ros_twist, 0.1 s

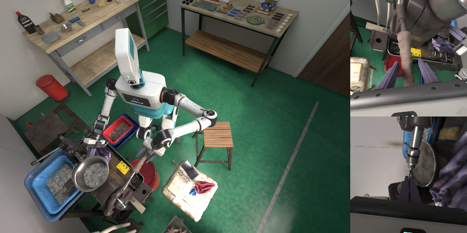R 635 -139 221, 91 -1 -40, -40 15 -90, 2. L 491 186 229, 38 -52 -76, -16 -85 50, 60. Base. Camera 673 532 1175, -47 -22 -85, -32 95 -7

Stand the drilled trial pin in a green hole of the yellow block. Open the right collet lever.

right_twist: {linear: {x: -0.007, y: -0.005, z: 0.001}, angular: {x: -0.07, y: 0.05, z: -0.25}}
right_gripper: {position: 0.000}
left_twist: {linear: {x: 0.000, y: 0.000, z: 0.000}, angular: {x: 0.00, y: 0.00, z: 0.00}}
left_gripper: {position: 0.060}
cmd_vel: {linear: {x: 0.000, y: 0.000}, angular: {z: 0.00}}
